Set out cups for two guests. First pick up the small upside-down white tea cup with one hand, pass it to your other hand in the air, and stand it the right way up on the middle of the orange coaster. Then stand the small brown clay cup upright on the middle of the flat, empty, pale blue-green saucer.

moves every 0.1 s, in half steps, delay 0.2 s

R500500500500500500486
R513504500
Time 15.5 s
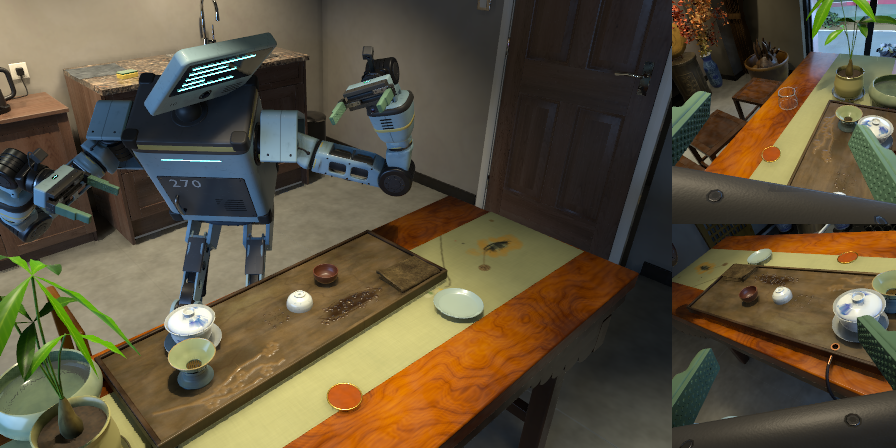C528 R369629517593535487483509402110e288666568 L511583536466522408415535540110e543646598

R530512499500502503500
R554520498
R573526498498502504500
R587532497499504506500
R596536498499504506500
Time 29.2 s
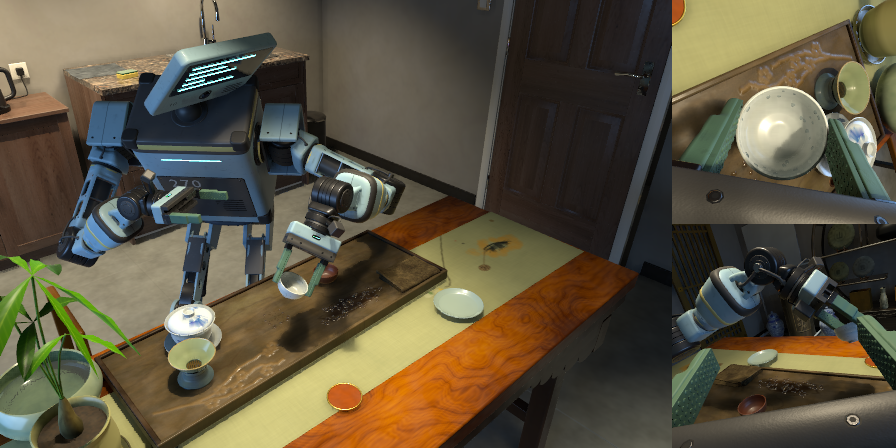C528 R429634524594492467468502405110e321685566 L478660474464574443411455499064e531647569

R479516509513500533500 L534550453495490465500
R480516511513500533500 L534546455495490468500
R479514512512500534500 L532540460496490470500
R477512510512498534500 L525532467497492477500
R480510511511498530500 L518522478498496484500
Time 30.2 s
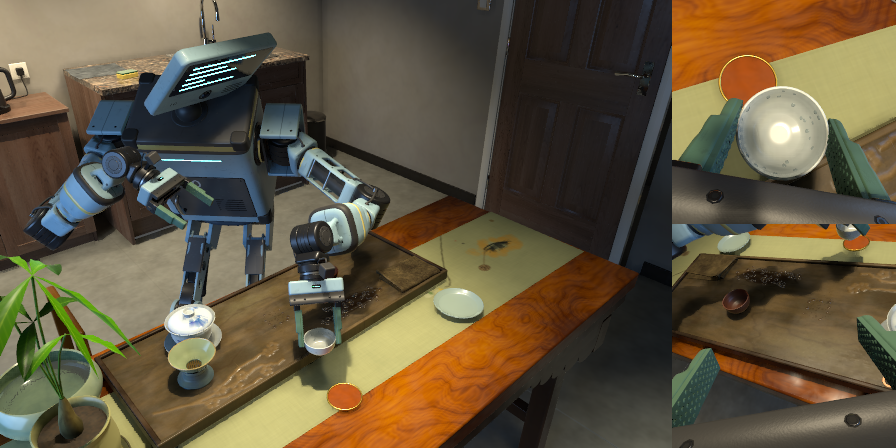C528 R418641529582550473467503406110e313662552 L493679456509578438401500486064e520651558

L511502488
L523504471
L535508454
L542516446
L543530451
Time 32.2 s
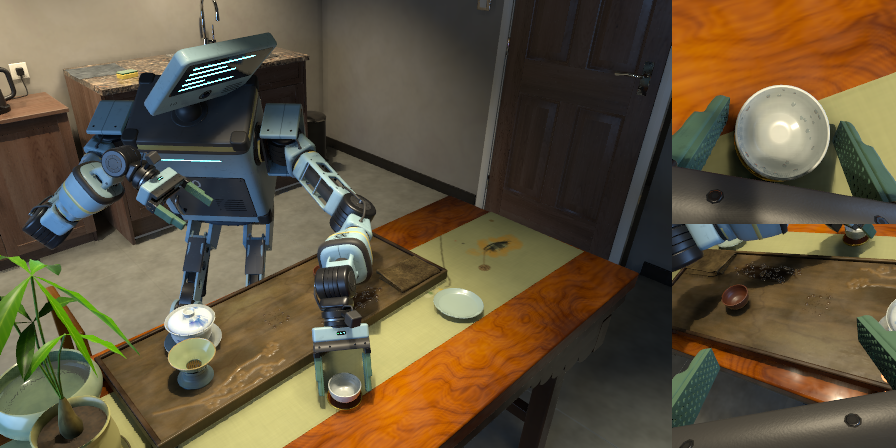C528 R418641529582551473467503406110e313661552 L506696441509578438401501486083e510655551

hold
L501490504
L500478510
L498464517
L496454524501504502513
L496446537503508500500
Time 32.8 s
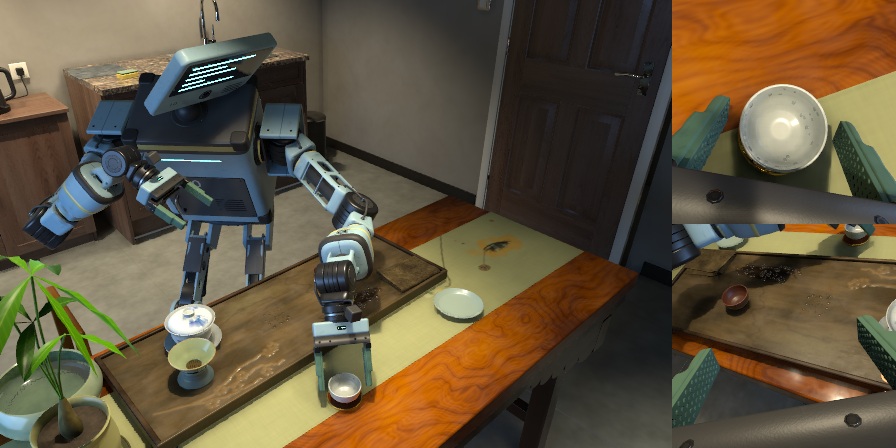C528 R418641529582551473467503406110e313661552 L505693442509578438401501486083e512654552

L494442553503512500500
L492446570504514499500
L492454583504516499500
L491462591506518501500
L490472597507518499500
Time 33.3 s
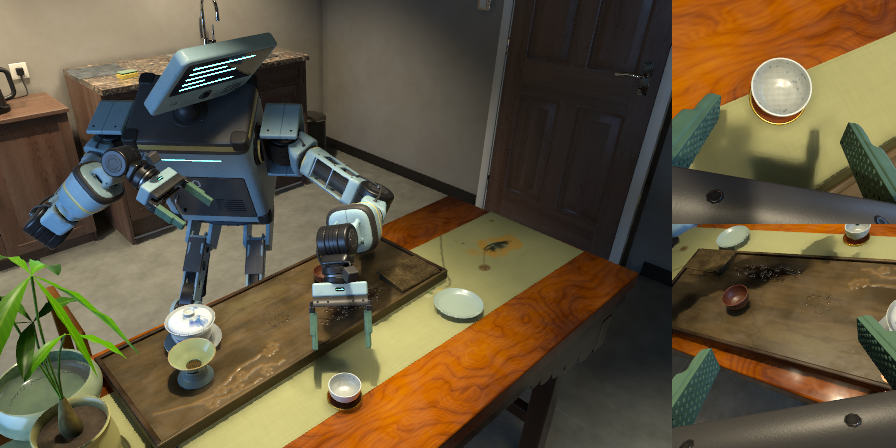C528 R418641529582551473467503406110e313661552 L503678457504579439400501496096e523650560

L489476598507518499500
L490482600507518499500e549462571
L491486601506518501500
L491488601506518501500
L488492601507518499500
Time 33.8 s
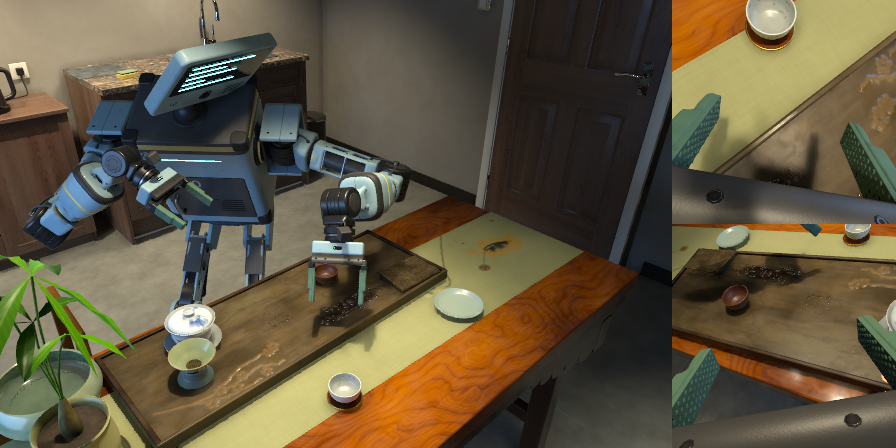C528 R418641529582551473467503406110e313661552 L500670483495582443401502513096e537642579

L488494601507518499500
L488496601506518501500
L490500603506518501500
L490506603507518499500
L488510601507518499500
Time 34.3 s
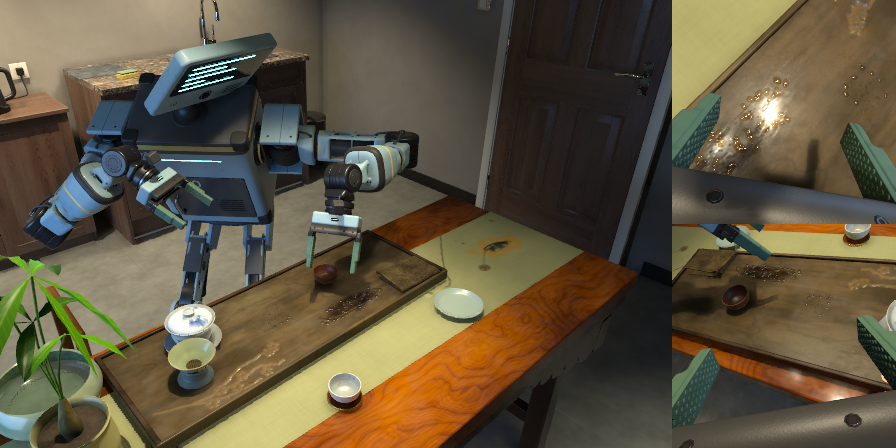C528 R418641529582551473467503406110e313661552 L497668511486584448404502529096e546629601

L488516594506516501500e493446585
L487522584506514501500e489462570
L489528557504512502500
L492532532504510502500
L496522514
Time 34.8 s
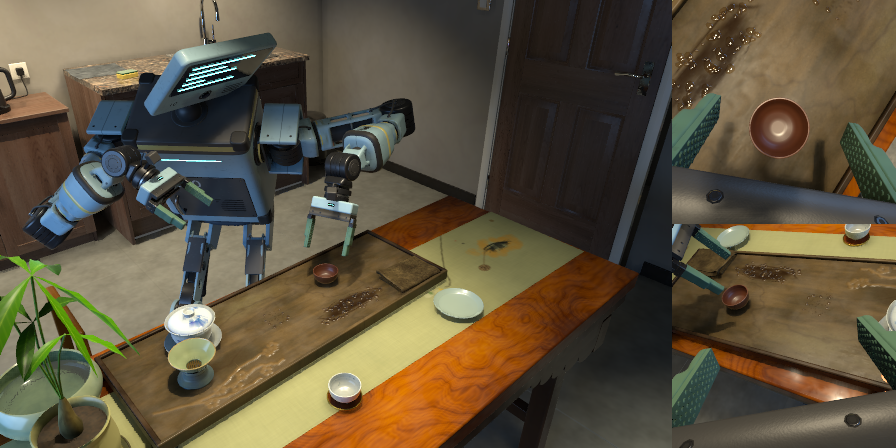C528 R418641529582551473467503406110e313661552 L494672536480587455409501542096e545613624

hold
hold
hold
L502516493
L506534488
L504546486
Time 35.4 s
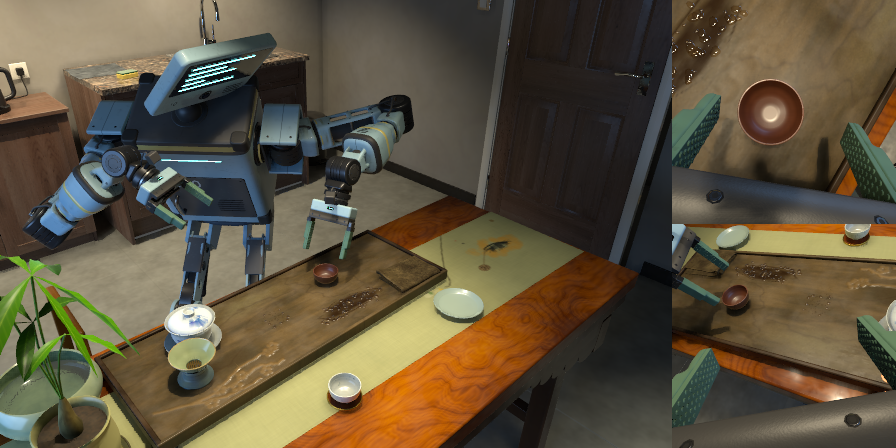C528 R418641529582551473467503406110e313661552 L493676539478587457411500545096e544611627

L501548489
L500540490
L498528491
L496518495
L499512498
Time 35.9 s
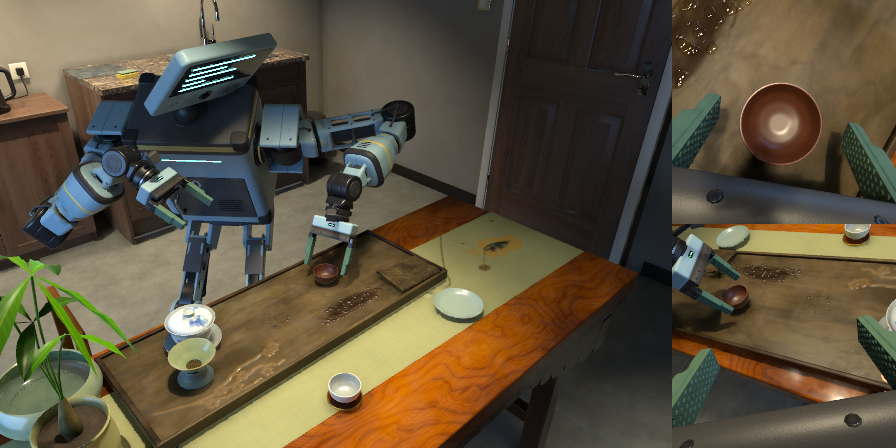C528 R418641529582551473467503406110e313661552 L494687535478587457411500545096e545615621

hold
L500502500
hold
hold
L500500500500500500460
L500500500500500500460
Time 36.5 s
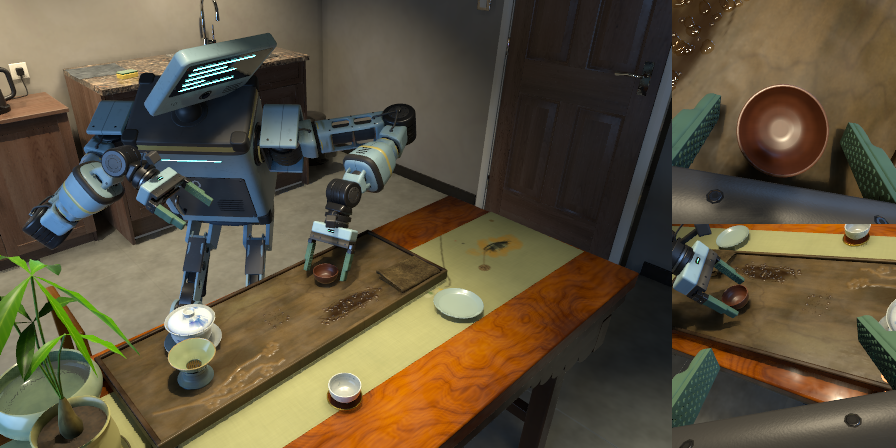C528 R418641529582551473467503406110e313661552 L493690535478587457411500545096e546616619

L500500500500500500460
L500500500500500500460
L500500500500500500490
L500500500500500500490
L500500500500500500490
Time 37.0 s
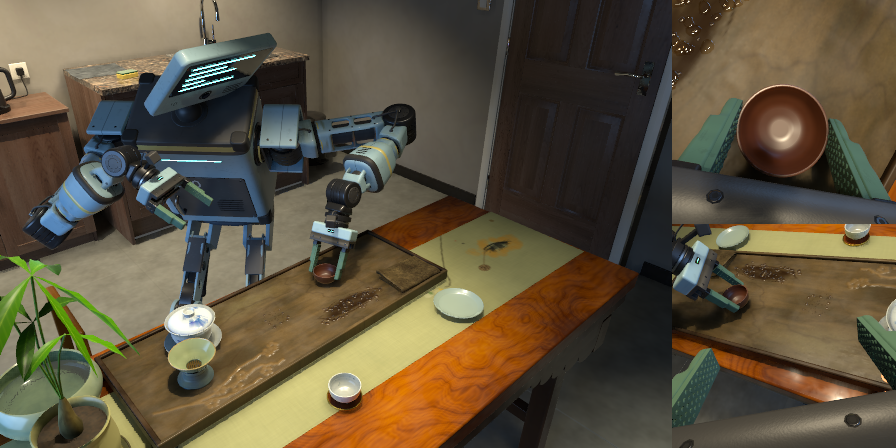C528 R418641529582551473467503406110e313661552 L493690535478587457411500545064e546616619

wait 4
L500488500
L502474499
L503460498500494500500
L509448498500488500500
L525440493500480500500
L544438488500474500500e497490528
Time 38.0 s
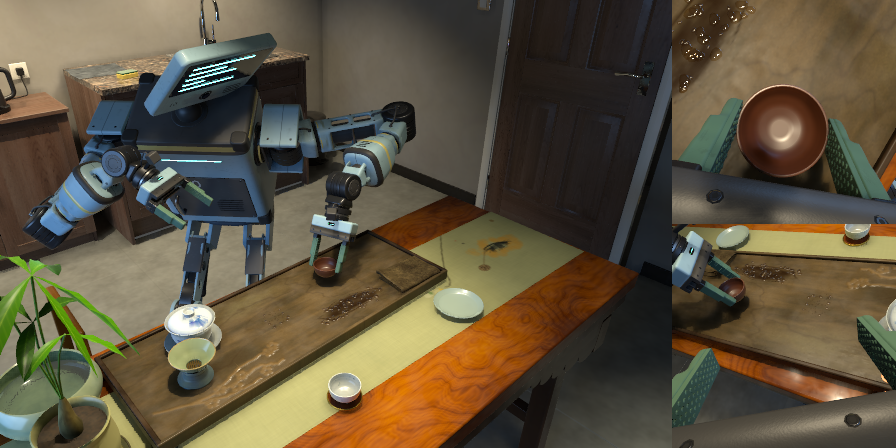C528 R418641529582551473467503406110e313661552 L494683535479587456409500542064e545615620

L569452481500470500500
L591472476500466500500
L600488474502464499500
L600498474502466499500
L600506474499466498500
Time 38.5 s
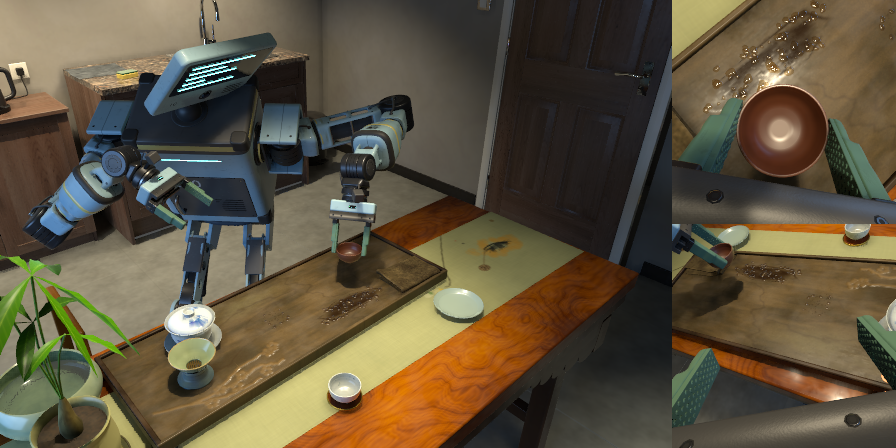C528 R418641529582551473467503406110e313661552 L512670530492587452401499516064e544611627

L600510474499464498500e503508490
L601516476500464500500e504514486
L601518476500466500500
L598520476500466497500
L597522477500466497500
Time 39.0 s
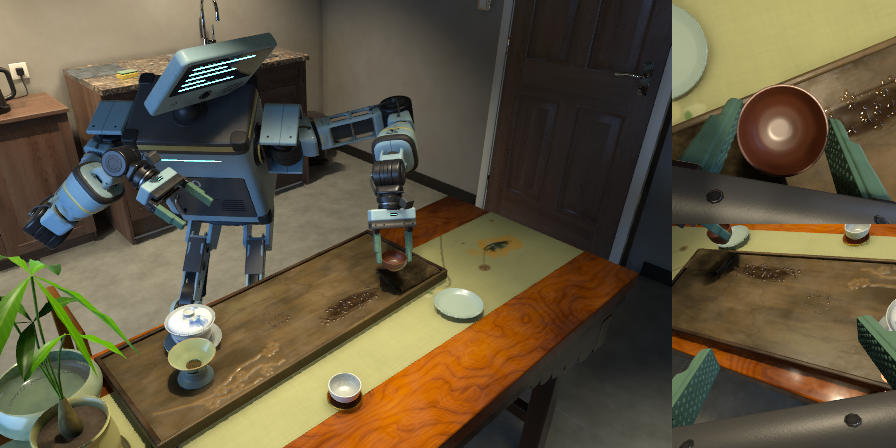C528 R418641529582551473467503406110e313661552 L540673524508588452402499483064e544612626

L591524479500468500500
L582522481500470500500
L564518485499476498500
L545514490499484498500
L523506494500492497500
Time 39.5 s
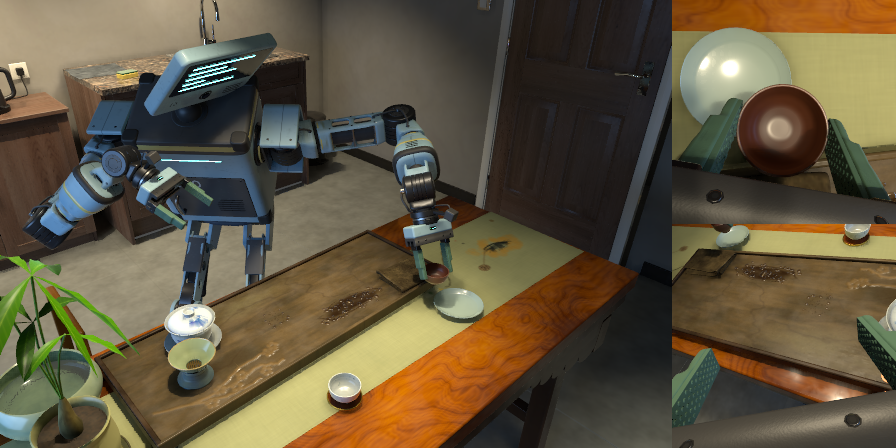C528 R418641529582551473467503406110e313661552 L564679519522588457411499454064e546616618

L508502497
L500500500500500500500
hold
hold
L518500496
L535504493
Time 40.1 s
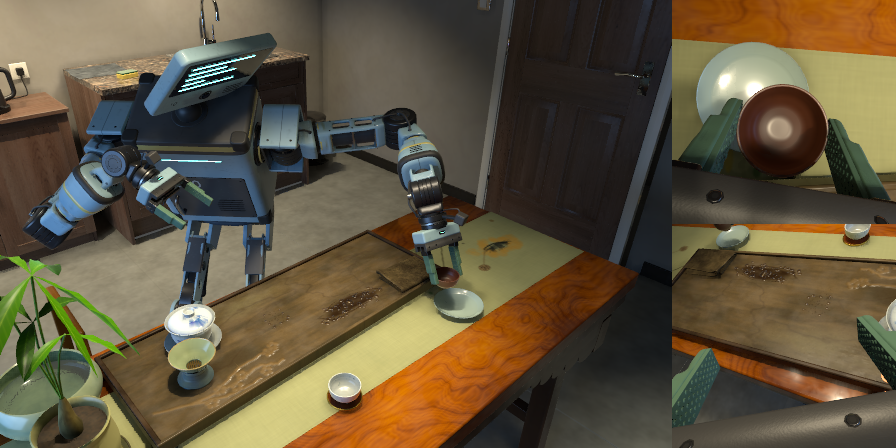C528 R418641529582551473467503406110e313661552 L569680518525587458414500449064e546618615

L541524490
L539542492
L525548496
L509546498
L503538500
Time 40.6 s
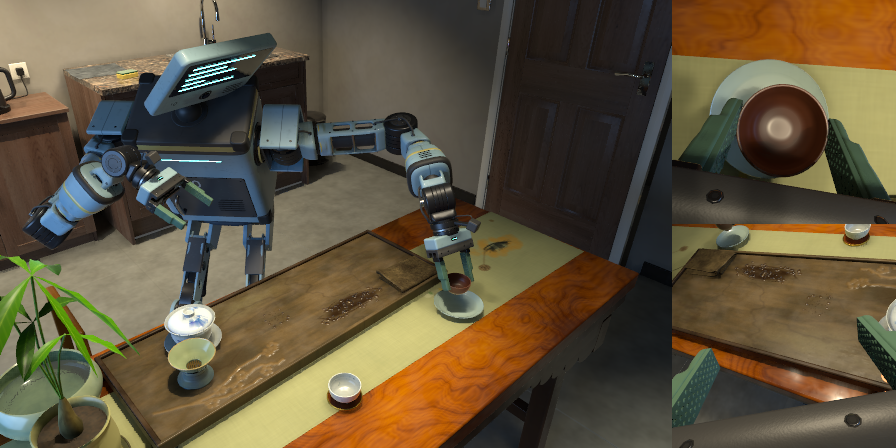C528 R418641529582551473467503406110e313661552 L577685516524588458414500449064e546621612

L501530502
L500520500
L499512498
hold
hold
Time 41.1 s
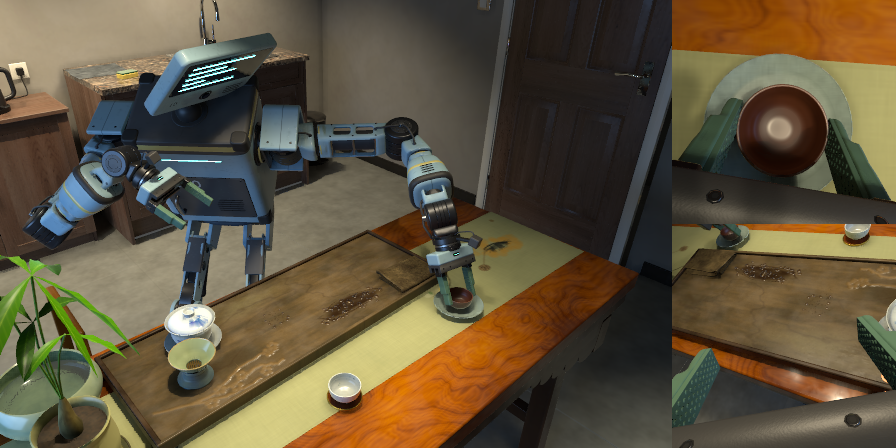C528 R418641529582551473467503406110e313661552 L579695516525587458414500450064e546624610

hold
L498504501501500502519
hold
hold
hold
L500494500
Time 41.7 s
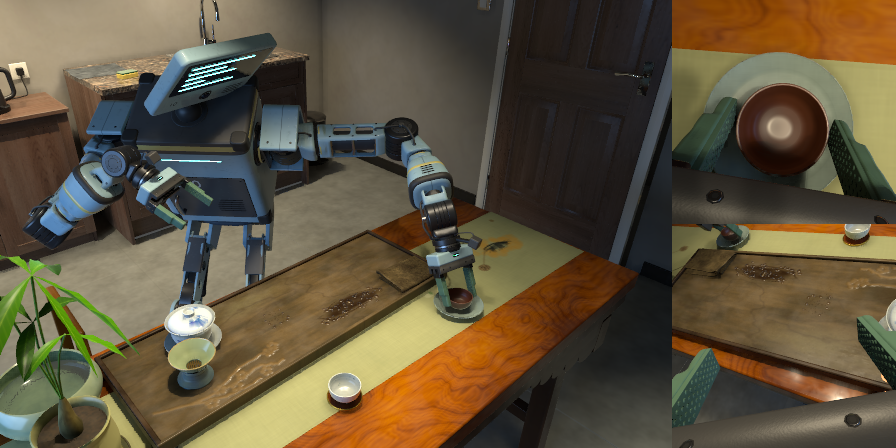C528 R418641529582551473467503406110e313661552 L579695516525587458414500449080e546624610

L500484500
L500468503
L498452507
L493438513500500500527e500482526
L488424520e499478534
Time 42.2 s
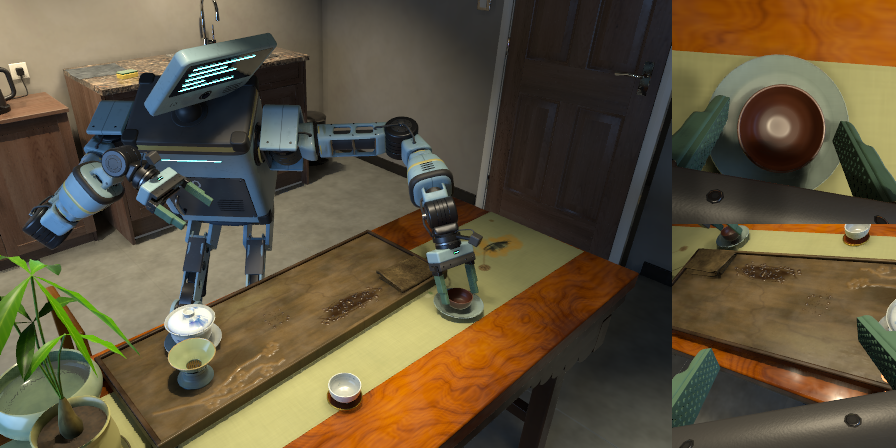C528 R418641529582551473467503406110e313661552 L578692516524588458414500449083e546622611

L485420530
L480422536
L479432535
L482448529
L489468519500500500500
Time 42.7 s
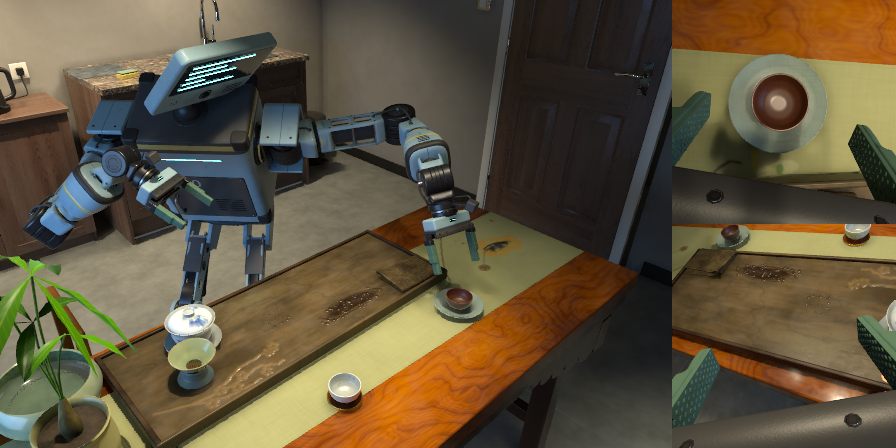C528 R418641529582551473467503406110e313661552 L575672523525587458414500449110e545615620

L496488508
hold
hold
hold
hold
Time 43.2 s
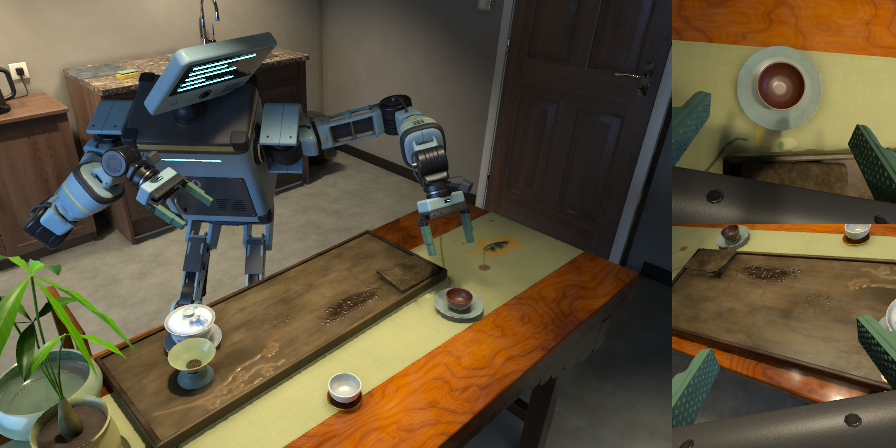C528 R418641529582551473467503406110e313661552 L572664527525587458414500449110e544611626

hold
L500500500
hold
hold
hold
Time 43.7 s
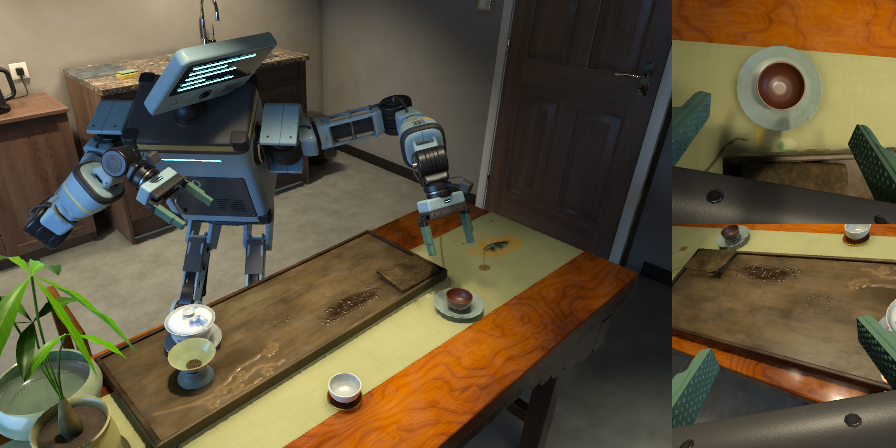C528 R418641529582551473467503406110e313661552 L572664527525587458414500449110e544611625

hold
hold
hold
hold
hold
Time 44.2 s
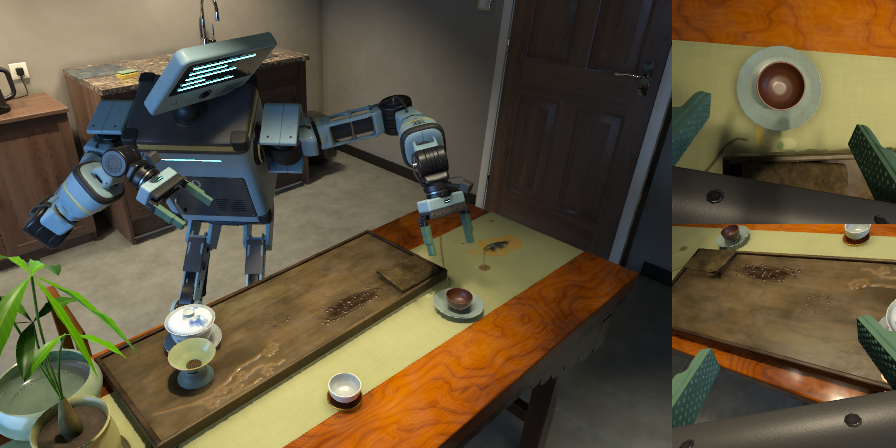C528 R418641529582551473467503406110e313661552 L572664527524587458414500449110e544611625

done
